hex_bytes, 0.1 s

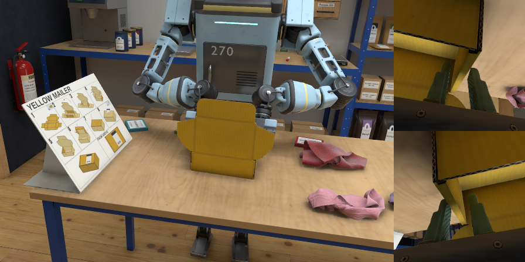R 19 507 1101, -13 81 -57, 97 -1 -23, 26. L 220 505 1055, -14 81 -57, 97 1 -24, 26. Base. Camera 571, 1 38 93, 100 -3 0

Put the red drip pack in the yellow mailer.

8057B575C77381E70C66580A87B72A83D8238A1662800800800
